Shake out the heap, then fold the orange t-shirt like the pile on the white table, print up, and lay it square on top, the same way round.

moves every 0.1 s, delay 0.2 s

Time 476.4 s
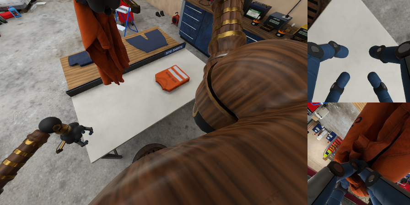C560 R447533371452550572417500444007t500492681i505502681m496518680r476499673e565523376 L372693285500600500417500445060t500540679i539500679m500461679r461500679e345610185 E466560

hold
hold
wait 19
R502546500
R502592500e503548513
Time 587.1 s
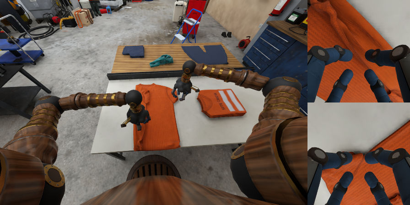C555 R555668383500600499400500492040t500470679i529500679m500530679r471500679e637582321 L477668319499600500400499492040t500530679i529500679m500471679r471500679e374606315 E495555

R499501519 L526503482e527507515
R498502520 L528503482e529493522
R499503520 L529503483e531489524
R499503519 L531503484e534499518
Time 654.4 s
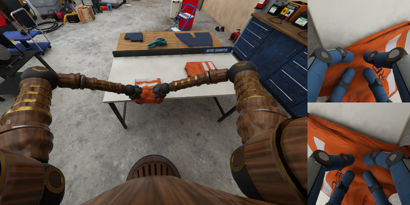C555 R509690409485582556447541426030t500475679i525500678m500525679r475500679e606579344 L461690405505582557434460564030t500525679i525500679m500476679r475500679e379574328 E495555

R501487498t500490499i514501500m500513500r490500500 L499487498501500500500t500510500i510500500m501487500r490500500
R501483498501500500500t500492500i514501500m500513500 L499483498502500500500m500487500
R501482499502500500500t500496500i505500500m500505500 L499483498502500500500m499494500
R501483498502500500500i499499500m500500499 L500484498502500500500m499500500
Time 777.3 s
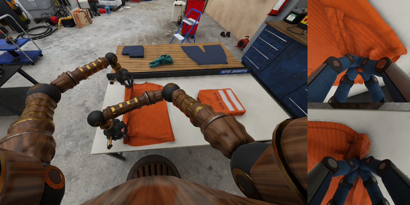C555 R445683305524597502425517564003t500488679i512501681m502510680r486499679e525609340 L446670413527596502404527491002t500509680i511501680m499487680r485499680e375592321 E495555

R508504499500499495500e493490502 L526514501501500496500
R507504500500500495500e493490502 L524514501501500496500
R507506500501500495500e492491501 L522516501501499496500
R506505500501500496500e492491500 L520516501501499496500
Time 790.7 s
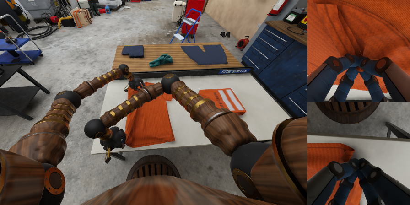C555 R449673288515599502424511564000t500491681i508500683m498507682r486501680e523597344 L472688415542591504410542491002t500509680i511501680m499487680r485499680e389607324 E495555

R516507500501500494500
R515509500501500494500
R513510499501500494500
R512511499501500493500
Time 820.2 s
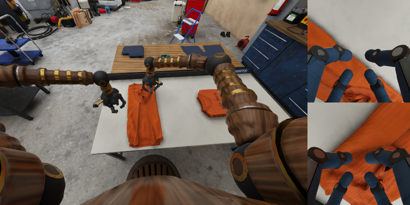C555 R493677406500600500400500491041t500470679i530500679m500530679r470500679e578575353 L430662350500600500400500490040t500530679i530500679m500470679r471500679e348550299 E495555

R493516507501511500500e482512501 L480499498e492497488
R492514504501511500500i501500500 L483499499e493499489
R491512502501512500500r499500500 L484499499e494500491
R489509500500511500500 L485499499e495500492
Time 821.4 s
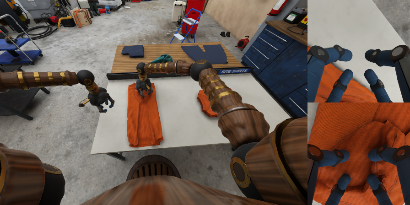C555 R476689406501600500403501525054t500463679i537500679m500537679r463500679e559583354 L408662352500600500400500490040t500530679i530500679m500470679r471500679e340547285 E495555

R476501486 L493499504
R476500486 L494499505
R475500485 L495499505
R477500486 L497499505
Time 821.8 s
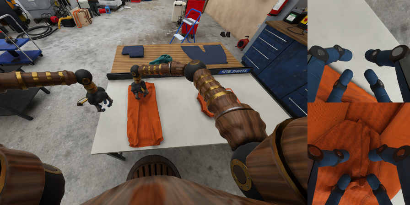C555 R465690400501600500403501525054t500463679i537500679m500537679r463500679e551584353 L405662354500600500400500490040t500530679i530500679m500470679r471500679e340548285 E495555

R480500488 L497499506
R486500491e484502497 L498499507
R491499494t500502500i497500500m500497500r503500500e488500498 L498498507
R497493497t500504500i495500500m500495500r505500500e493497500 L499498507
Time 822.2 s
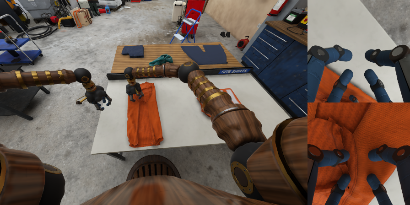C555 R455690395501600500403501525054t500463679i537500679m500537679r463500679e544585352 L403662357500600500400500490040t500530679i530500679m500470679r471500679e340548285 E495555

R501487500t500504500i495500500m500495500r505500500 L499499508
R504480504t500504500i495500500m500495500r505500500 L501500513
R504476505t500502499i496500498m500495498r505500498 L502501519e508506516
R505476507t500509496i485500493m500485493r515500493 L503502527e512507522
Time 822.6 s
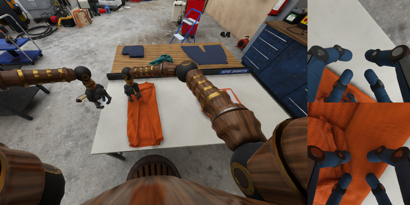C555 R454688395501600500403500525047t500467679i533500679m500533679r467500679e544583353 L402662360500600500400500490040t500530679i530500679m500470679r471500679e341549287 E495555

R507478509t500501500i497500499m500497499r503500499 L503503534e515511526
R513484512499497500500t500506498i492500497m500492497r508500497 L504503539e517513528
R520487515499494500500t500510496i487500494m500487494r513500494 L505504541e519514529
R529489521500493500500t500498501i503500502m500503502r497500502 L507504539e520515528
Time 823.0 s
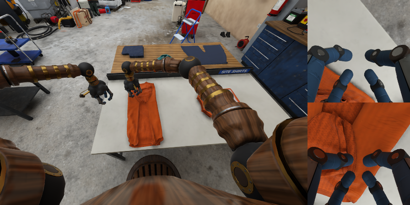C555 R456677399500600500403500524032t500472677i524500676m500523676r476500676e547577354 L403663374500600499400500490040t500530679i530500679m500470679r471500679e347553298 E495555

R538490526500493500500t500493504i511500505m500511505r489500505 L508504535e520515526
R543491529500493501500i513500506 L509504532e522513527
R544492529500493501500 L510504530e522512525
R540495528500494500500m500503501 L512505528e522515524
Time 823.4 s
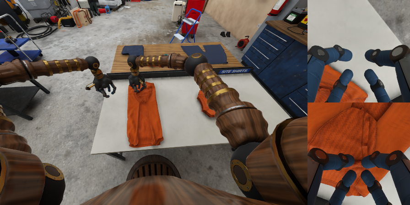C555 R470673409500600500401500514034t500472678i526500677m500525677r474500677e557575355 L405666391500600499400500490040t500530679i530500679m500470679r471500679e356558309 E495555

R535496527501494499500 L514506528e523515525
R528498524501494499500e500504500 L516506528e527514525
R524501522500495500500e497506499 L518506527e529514524
R521503520500496500500 L519506527e530514523
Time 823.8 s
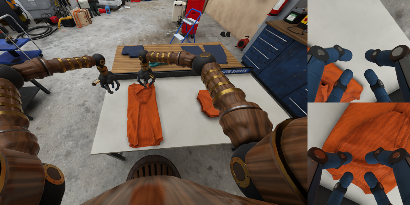C555 R486671421500600500400500504040t500470679i530500679m500529679r471500678e563575355 L410669404500600499400500490040t500530679i530500679m500470679r471500679e365563318 E495555

R520505519501496500500 L521506527e533516524
R518507519501495500500 L523507526e535517523
R517510518501495500500 L524508525e538515523
R514511518501496500500 L526508524
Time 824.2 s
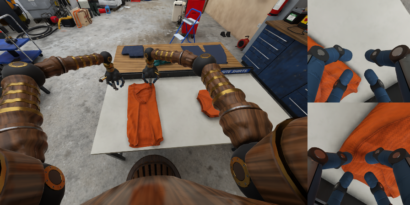C555 R495673431500600499400500497040t500470679i530500679m500530679r471500678e562577354 L418672416500600499400500490040t500530679i530500679m500470679r471500679e378568328 E495555

R511512515501496500500 L528509523
R506507508 L528509523
L527508521
L518504511
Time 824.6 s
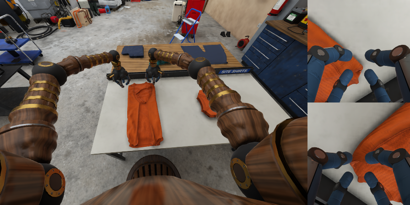C555 R500679438499600499400499490040t500470679i530500679m500530679r471500678e557581353 L430677427500600499400500490040t500530679i530500679m500470679r471500679e395575336 E495555

hold
hold
L499498499
hold
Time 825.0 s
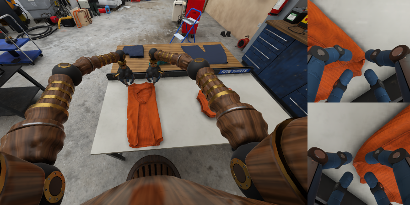C555 R500679438500600500400500490040t500470679i530500679m500530679r471500678e557581353 L435679432500600500400499490040t500530679i530500679m500470679r471500679e400577337 E495555

hold
hold
R501499498
R501499497 L501497498
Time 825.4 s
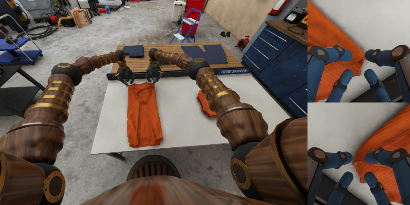C555 R500679439500600500400500490040t500470679i530500679m500530679r471500678e557581353 L435679432500600500400500490040t500530679i530500679m500470679r471500679e400577338 E495555

R501498497
hold
hold
R501499498
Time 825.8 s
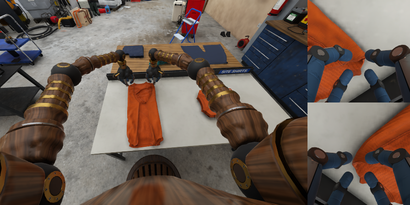C555 R500679438500600500400500490040t500470679i530500679m500530679r471500678e557581353 L435678432500600500400500490040t500530679i530500679m500470679r471500679e400577338 E495555

L500498498
R499502499 L502501500
R496507501 L505507502
R494512501 L507512503
R494514501 L506513503e524512507
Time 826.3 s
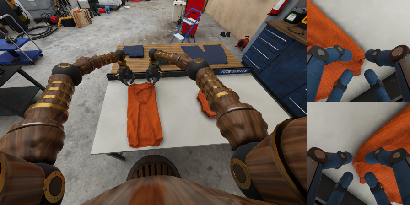C555 R499680439500600500400500490040t500470679i530500679m500530679r471500678e555582353 L436680433500600500400500490040t500530679i530500679m500470679r471500679e402578338 E495555

R495513501 L505513502
R498512500 L503512501
R500513499 L502514499
R500515498 L502515499
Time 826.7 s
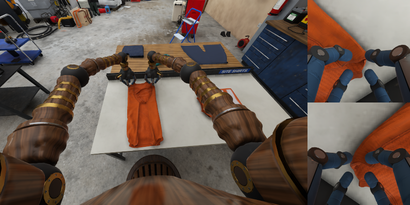C555 R497686440500600500400500490040t500470679i530500679m500530679r471500678e547587352 L438686435500600500400500490040t500530679i530500679m500470679r471500679e408581339 E495555

R500515497 L501515498
R501512496 L500512498
R501507496 L500508498
hold
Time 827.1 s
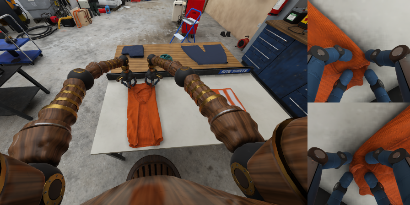C555 R496693441500600500400500490040t500470679i530500679m500530679r471500678e541591350 L438693435500600500400500490040t500530679i530500679m500470679r471500679e411586339 E495555

hold
Li500500501
Rt500506500i497500501m500495500r504500500 Lt500495500i496500501m500505500r505500500
hold
Rt500506500i497500501m500495500r504500500 Lt500495500i495500500m500505500r505500500
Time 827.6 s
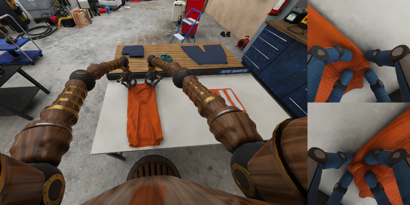C555 R496694441500600500400500490040t500470679i529500678m500529679r471500679e539592350 L438694435500600500400500490040t500529679i529500679m500470679r471500679e412587339 E495555

Rt500506500i496500501m500495500r505500500 Lt500495500i494500500m500505500r505500500
Rt500506500i496500501m500495500 Lt500495500i494500500m500505500r505500500
Rt500506500i496500501m500495500r505500500 Lt500495500i494500500m500506500r505500500
Rt500506499i495500500m500494500r505500500 Lt500494500i494500500m500506500r506500500
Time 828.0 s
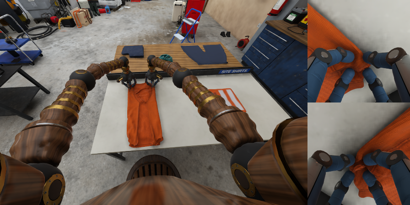C555 R496694441500600500400500490025t500479679i524500679m500523679r476500679e539592350 L438693435500600500400500490027t500522679i524500679m500476679r477500679e412587340 E495555

Rt500506499i498500500m500494500r506500500 Lt500494500i494500500m500506500r506500500
Rt500506499i501500500m500494499r506500499 Lt500494499i493500499m500507499r506500499
Rt500505500m500493499r507500499 Lt500494499i493500499m500507499r507500499
Rt500505500m500493499r507499499 Lt500494499i493500499m500507499r507500499
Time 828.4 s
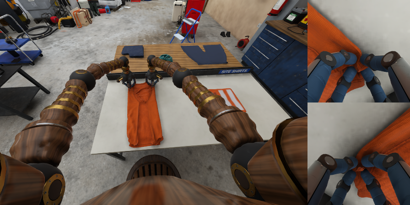C555 R496694441500600500400500490012t500486679i520500679m500518680r480501680e539592350 L438693435500600500400500490014t500516680i517500680m500482680r483500680e412587340 E495555

Rt500506499m500493499r507499499 Lt500494499i496500499m500508499r507501499
Rt500506499m500492499r507499499 Lt500498498i498500498m500509498r504501498
Rm500492498r503499498 Lt500491495i488500494m500513493r513501493
Rt500508496i492500497m500488494r512499494 Lt500479487i471500482m500528480r529501481
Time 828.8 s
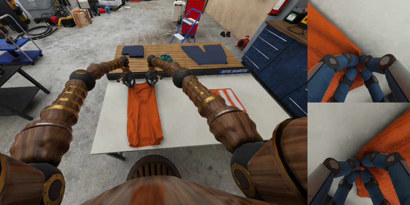C555 R496694441500600500400500490005t500489680i521500679m500514680r484501680e539592350 L438693435500600500400500490009t500514681i515500681m500485681r485499681e412587340 E495555

Rt500520487i475500486m500471480r529499482 Lt500469479i458500468m500541466r543501467
Rt500530478i463500474m500458466r542499468 Lt500467476i455501463m500545461r546501462
Rt500533475i461499470m500454461r545498463 Lt500468477m500545462
Rt500532476 Li456501464r545502463
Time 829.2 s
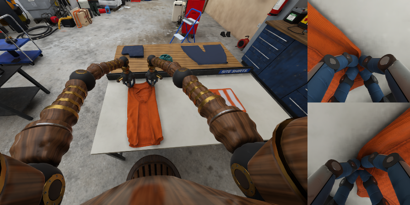C555 R496694441500600500400500490001t500491680i517501677m500512681r486502680e539592350 L438693435500600500400500490006t500512679i513499679m500487680r486498680e412587340 E495555

Ri464500472m501455462
Ri465500472
hold
R502499496 L500499497501500500500
R502497494502500500500 L500497496503500500500
R502493491504500500500e533491506 L501493494504500501500
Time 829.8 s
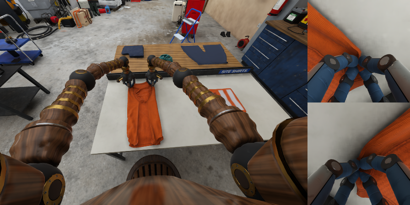C555 R496694441500600500400500490000t500492679i515500676m499511680r488502679e539592350 L438693435500600500400500490005t500512679i513499679m500487680r486498680e412587340 E495555

R504488489505500500500r542498465 L502487492505500501500
R503482489505500501500 L502482490505500500500e480484497
R502479487504500501500 L501479489504500500500
R502476487504500501500 L502476488504500500500
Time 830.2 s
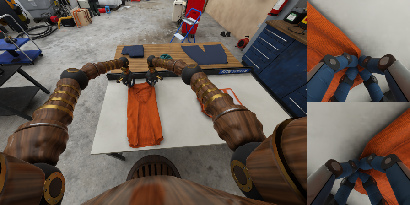C555 R497691439500600506400501490000t500492679i514500676m498511680r488502679e553587352 L439691433499600506400499490005t500512679i513499679m500487680r486498680e403583337 E495555

R502475486504500501500 L501475486504500500500
R502480489503500501500 L501481489503500500500
R501490494e502494501 L501490494
L501498498
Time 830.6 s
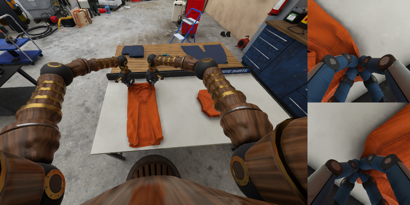C555 R497681434499599514400500490000t500492679i514500676m498511680r488502679e570578353 L439680428498599513400500490005t500512679i513499679m500487680r487498680e390572334 E495555

hold
hold
hold
hold
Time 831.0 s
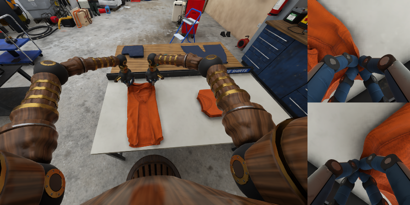C555 R497680433499599514400500490000t500492679i514500676m498511680r488502679e570577353 L439679428499599513400500490005t500512679i513499679m500487680r487498680e390571334 E495555

hold
hold
hold
hold
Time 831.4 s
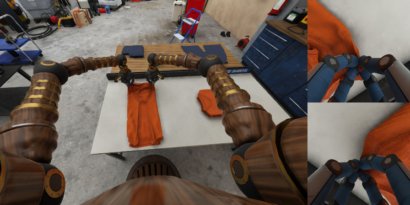C555 R497679433499599514400500490000t500492679i514500676m498511680r488502679e570577353 L439679428499599513400500490005t500512679i513499679m500487680r487498680e389571334 E495555

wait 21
R501487490503500500500 L502487490504500500500
R502476481506500500500 L502476481507500501500e479477490
R504471476508500501500 L502470476508500501500e479472490
R503472476507500501500 L503471476507500501500
